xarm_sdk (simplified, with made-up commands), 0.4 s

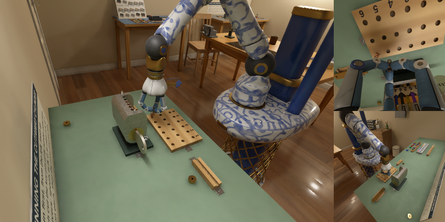R 479 -102 78, 0 0 -100, 71 71 0, 6, tips 0 -10 132, 9 6 132, -10 6 132. Base. Camera 767 443 514, -44 -69 -58, -87 49 7
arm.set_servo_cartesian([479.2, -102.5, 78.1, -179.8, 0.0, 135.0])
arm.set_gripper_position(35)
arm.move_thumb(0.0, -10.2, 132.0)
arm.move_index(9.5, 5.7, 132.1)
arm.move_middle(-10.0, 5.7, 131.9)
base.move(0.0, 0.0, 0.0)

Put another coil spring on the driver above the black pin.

arm.set_servo_cartesian([518.1, -96.7, 164.0, -179.8, -0.2, 135.0])
arm.set_gripper_position(0)
arm.move_thumb(0.0, -3.9, 127.9)
arm.move_index(-0.5, -0.2, 125.1)
arm.move_middle(-0.9, 0.6, 125.6)
